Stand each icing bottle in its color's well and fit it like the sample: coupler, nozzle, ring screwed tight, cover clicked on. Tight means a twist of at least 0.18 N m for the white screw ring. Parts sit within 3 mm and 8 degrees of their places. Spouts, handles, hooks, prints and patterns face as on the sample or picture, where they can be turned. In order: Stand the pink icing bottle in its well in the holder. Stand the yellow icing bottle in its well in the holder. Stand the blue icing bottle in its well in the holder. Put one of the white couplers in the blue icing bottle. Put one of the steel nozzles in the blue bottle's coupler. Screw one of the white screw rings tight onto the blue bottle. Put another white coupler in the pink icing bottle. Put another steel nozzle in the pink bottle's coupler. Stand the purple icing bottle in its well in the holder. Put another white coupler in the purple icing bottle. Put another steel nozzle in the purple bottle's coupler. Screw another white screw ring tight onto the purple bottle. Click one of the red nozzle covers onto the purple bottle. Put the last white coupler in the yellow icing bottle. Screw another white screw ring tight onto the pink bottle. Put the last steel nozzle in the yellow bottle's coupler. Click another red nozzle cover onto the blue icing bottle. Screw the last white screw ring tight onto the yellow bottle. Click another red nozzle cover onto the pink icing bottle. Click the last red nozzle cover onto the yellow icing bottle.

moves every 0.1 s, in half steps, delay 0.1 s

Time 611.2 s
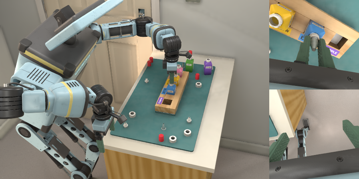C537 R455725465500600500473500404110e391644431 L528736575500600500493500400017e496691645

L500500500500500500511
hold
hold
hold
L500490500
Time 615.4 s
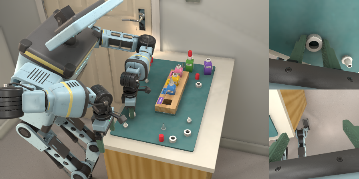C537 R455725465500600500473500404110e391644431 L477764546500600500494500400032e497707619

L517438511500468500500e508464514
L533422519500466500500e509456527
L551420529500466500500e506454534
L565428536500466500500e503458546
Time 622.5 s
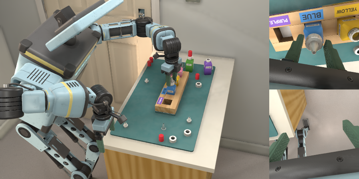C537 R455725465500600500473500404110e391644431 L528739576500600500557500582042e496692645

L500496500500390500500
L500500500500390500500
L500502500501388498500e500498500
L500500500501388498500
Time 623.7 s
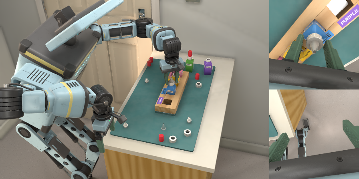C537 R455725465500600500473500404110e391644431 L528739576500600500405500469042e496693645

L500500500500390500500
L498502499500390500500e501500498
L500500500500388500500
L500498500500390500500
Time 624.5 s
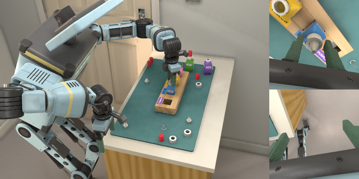C537 R455725465500600500473500404110e391644431 L528739576500600501539501408042e496693644

L500500500498390499500e499502502
L499500502500390500500
L500500500500390500500
L500502500500396500500e500502500
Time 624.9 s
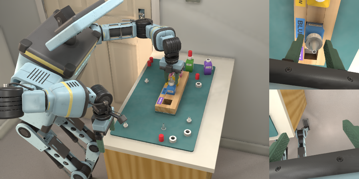C537 R455725465500600500473500404110e391644431 L528738576500600500594500467042e496694645

L500500500500436500500
L500498500500478500500
L500500500
hold
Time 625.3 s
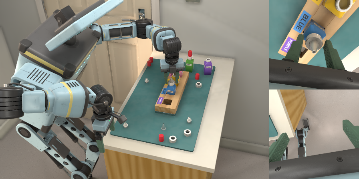C537 R455725465500600500473500404110e391644431 L528738576500600500600500506042e496694644

L500500500500508500487
L500500500500546500500
L500500500500588500500
L500500500500606500500
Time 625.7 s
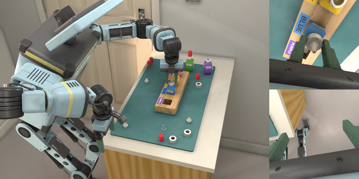C537 R455725465500600500473500404110e391644431 L528738576500600500598500482032e496694644

L500500500500610500500e499496502
L500502500500612500500
L500502500500610500500e502492501
L500504500500610500500
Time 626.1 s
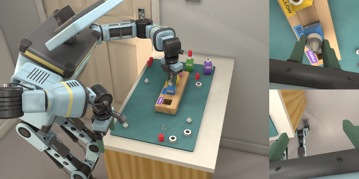C537 R455725465500600500473500404110e391644431 L528739576500600500553500415032e496694645

L500504500499610502500
L500504500501610503500
L500504500502610501500e501494498
L500504500502610501500
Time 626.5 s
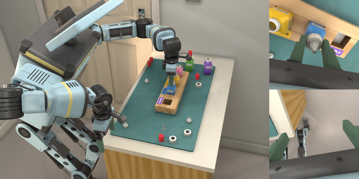C537 R455725465500600500473500404110e391644431 L528739576500600500474500404032e496694645

L500504500502610501500
L502504501502610501500
L502504501502610501500e500494500
L502504501500610500500
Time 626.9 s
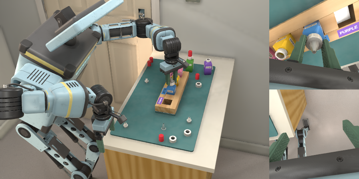C537 R455725465500600500473500404110e391644431 L528739576500600500411500454032e496693645

L502504501500610500500
L500504500502610501500
L500504500502612501500e501496498
L500504500500610500500
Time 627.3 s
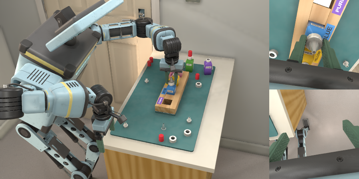C537 R455725465500600500473500404110e391644431 L528739576500600500406500535032e496693645

L502506501500610500500
L502504501500610500500e500498500
L502504501500610500500
L500504500500610500500
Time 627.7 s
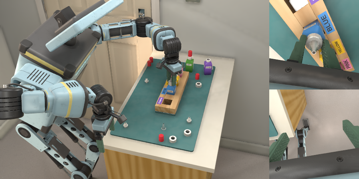C537 R455725465500600500473500404110e391644431 L528739576500600500462500593032e496692645

L500504500500610500500e500498500
L502504501500610500500
L502504501500610500500
L502504501500612500500e501498498
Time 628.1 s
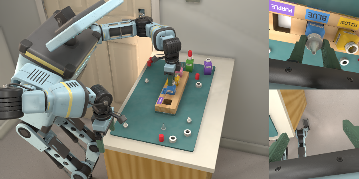C537 R455725465500600500473500404110e391644431 L528739576500600500543501590032e496692645

L500504500500602500500
L500504500501564498500
L500504500501524498500
hold
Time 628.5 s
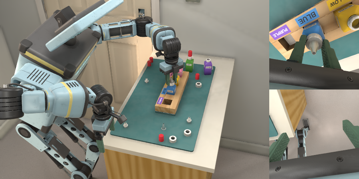C537 R455725465500600500473500404110e391644431 L528739576500600500586500550032e496691645

hold
L503504499500452500510
L503502499500406500500
L500500500500390500500e501496498
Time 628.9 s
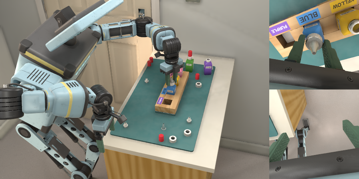C537 R455725465500600500473500404110e391644431 L528739576500600500573500569042e496692645

L500496500500390500500
L500496500500390500500
L500500500500390500500
L500500500501390498500e500498500
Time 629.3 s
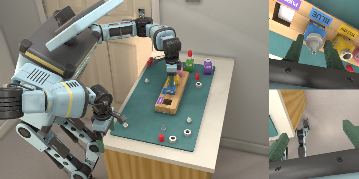C537 R455725465500600500473500404110e391644431 L528739576500600500498500600042e496692645

L500500500501390498500
L500500500500390500500
L500502500500388500500e500500500
L500500500500390500500
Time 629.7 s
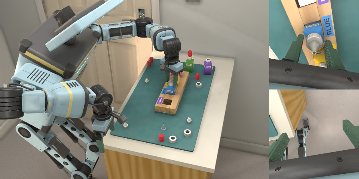C537 R455725465500600500473500404110e391644431 L528739576500600500425500566042e496692645

L500500500500390500500
L500500500500390500500
L500500500500390500500e500498500
L500500500500390500500
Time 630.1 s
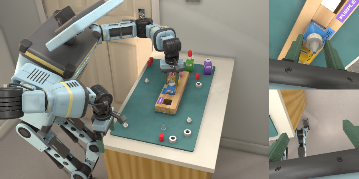C537 R455725465500600500473500404110e391644431 L528739576500600500401500490042e496693645

L500500500501388498500
L500502500501390498500e500502500
L500500500500390500500
L500498500498390499500
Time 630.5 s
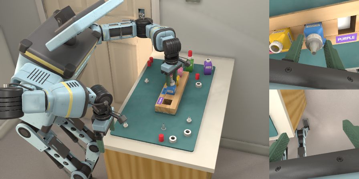C537 R455725465500600500473500404110e391644431 L528739576500600501441501419042e496693645

L500500500498390499500e499500502
L500500500500390500500
L500500500500390500500
L500502500500390500500e500502500
